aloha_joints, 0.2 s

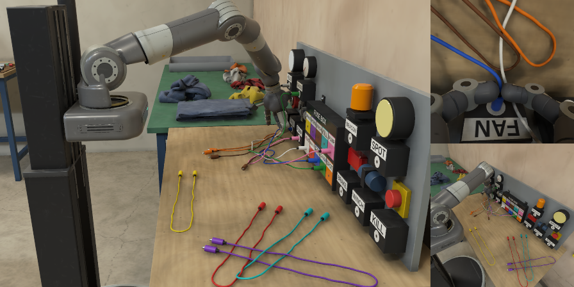R joints -14 68 42 71 -75 52 -37, 675 444 48, 27 13 -96, -10 99 10, 2, tips 0 -16 158, 30 107 171, 0 9 158, -30 108 170. Torso joints 798. Base. Camera 294 -1254 573, 6 95 -32, 100 -7 -1
[-0.244, 1.190, 0.730, 1.239, -1.316, 0.910, -0.650, 0.01, 0.000, -0.016, 0.158, 0.030, 0.107, 0.171, 0.000, 0.009, 0.158, -0.030, 0.108, 0.170, 0.798, 0.000, 0.000, 0.000]

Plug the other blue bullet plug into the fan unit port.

[-0.238, 1.152, 0.736, 1.275, -1.308, 0.918, -0.644, 0.12, 0.000, -0.022, 0.158, 0.030, 0.124, 0.158, 0.000, 0.019, 0.160, -0.030, 0.123, 0.158, 0.798, 0.000, 0.000, 0.001]
